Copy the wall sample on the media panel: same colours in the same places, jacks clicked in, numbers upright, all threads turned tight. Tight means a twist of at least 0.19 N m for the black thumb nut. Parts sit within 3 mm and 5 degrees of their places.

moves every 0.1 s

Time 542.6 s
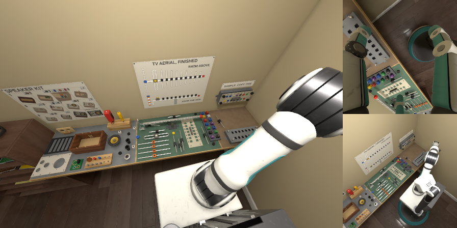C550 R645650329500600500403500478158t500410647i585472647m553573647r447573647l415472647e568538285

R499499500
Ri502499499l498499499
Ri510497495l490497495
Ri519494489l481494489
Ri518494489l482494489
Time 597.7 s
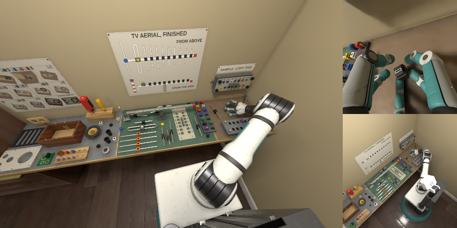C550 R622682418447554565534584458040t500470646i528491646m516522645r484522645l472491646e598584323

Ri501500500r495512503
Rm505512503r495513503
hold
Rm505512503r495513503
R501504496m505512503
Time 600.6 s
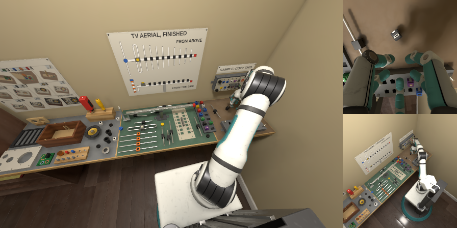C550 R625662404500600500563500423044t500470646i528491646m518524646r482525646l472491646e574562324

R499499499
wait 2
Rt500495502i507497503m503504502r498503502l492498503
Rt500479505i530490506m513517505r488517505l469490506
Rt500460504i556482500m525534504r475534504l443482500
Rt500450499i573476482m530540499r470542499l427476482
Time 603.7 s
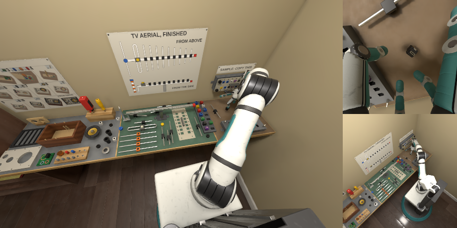C550 R623666409500600500591500541068t500450647i612464630m523531647r477531647l387463629e575566328

R499501502500477500500t500512499m496495499r504495499
R499501502500477500500t500512500m496495500r504495500
R499501502500476500500t500511500r503496500
R498501501501476500500t500511500m498497500r502497500
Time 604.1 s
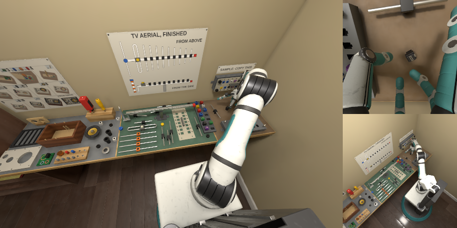C550 R623667411500600499568500574044t500466647i612464630m517523647r484523647l387463629e575567329

R498501501501476500500t500507497i499500501m495493497r505493497l501500501
R498501502500476500500t500501500i500500499m499499500r500499500l499500500
R499502502500477500500t500501500
R499502502500477500500t500505498i499500501m497496498r503497498l501500501
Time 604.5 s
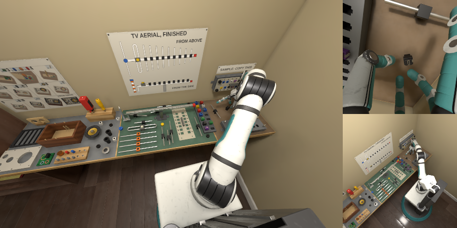C550 R623668412500600500537500593035t500472646i611464630m514520646r485520646l387463629e575568330

R499501502500476500500t500499500i501500499m501501500r499502500l501500500
R498501502500476500500t500500501i501500500
R498501502500476500500t500504499i499501501m498497499r502497499l500501500
R499501502500476500500t500514494i495502504m493490495r507490495l501501501
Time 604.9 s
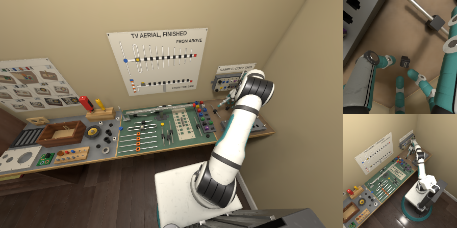C550 R622669413500600500502500600033t500474646i613464629m514519646r486520646l391465633e575570331

R499501502501477500500t500516491i494502505m491487492r509487492l504501503
R499501502501477500500t500495503i502499498m504505502r497504502l498499498
R498501501500476499500l492497493
R498501502500476499500r493510506
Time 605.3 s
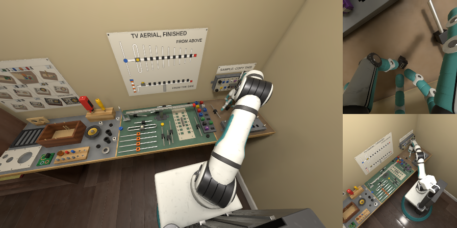C550 R622670414500600500471500596018t500482643i610465632m510513643r490514643l395466636e575571331

R499501502500478500500m503505502
R499501502500479500500l497499497
R499503503500484500500
R498505505500491500500
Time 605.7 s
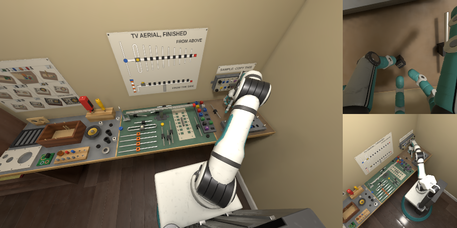C550 R622672416500600500440500580035t500474647i613464629m515521646r485520647l388464630e575573333

R498506506l498499498
R498505506
R498503503
Rl499500499
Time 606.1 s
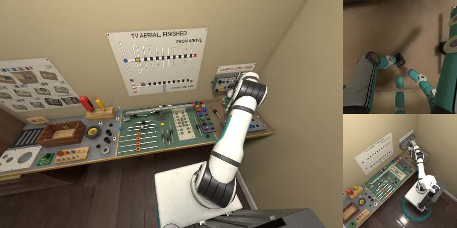C550 R621674419500600500437500578035t500474647i613464629m515521646r485521647l387463629e575576335

hold
hold
hold
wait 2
R500498498
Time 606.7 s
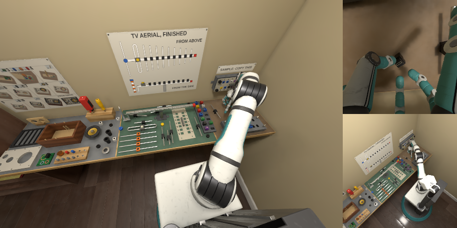C550 R621674419500600500438500578035t500474647i613464629m515521646r485521647l389464631e575576335

hold
hold
hold
R500507499
R500515498501501500500
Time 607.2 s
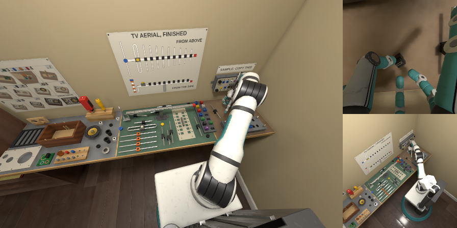C550 R621674419500600500438500578035t500474647i613464629m515521646r485521647l389464631e576576335

R500518498
R499515498
R499508499500500500500
hold
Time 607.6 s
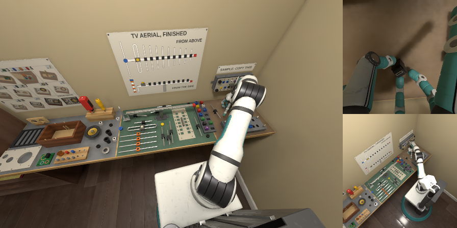C550 R621682418500600500438500579035t500474647i613464629m515521646r485521647l389464631e576579336

R499499499
Rt500502500m499499500r501499500
Rt500505500m497496500r503496500
Rt500508500m495494500
Rt500505500m497496500r503496500
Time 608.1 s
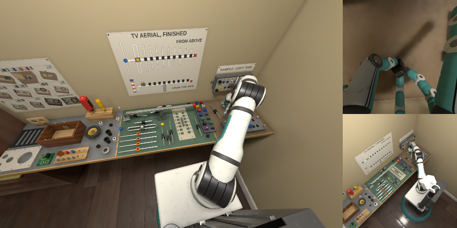C550 R621682418500600500438500579027t500479647i613464629m512518647r487518647l389464631e576579336

Rt500503500m497496500r503495500
Rt500509495i499500501m496494496r505493496l499500499
Rt500524484i496501504m488482487r513482486l501500501
Rt500536471i494502505m481474476r519473475l504501504
